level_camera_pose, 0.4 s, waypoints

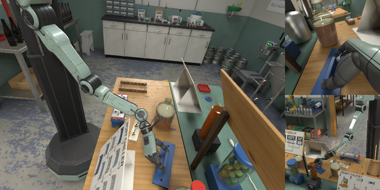R 186 726 407, 71 67 -24, -31 -1 -95, 59, tips 20 2 149, 19 107 150, 8 52 89, -13 48 80. Base. Camera 757, 6 61 79, 100 -9 0
R546682352571567476469499405059t500500500i500500500m500500500r500500500 B500500500

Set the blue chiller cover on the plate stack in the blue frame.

R546679352571567476469499405041t502537497i503464496m500500493r500500495
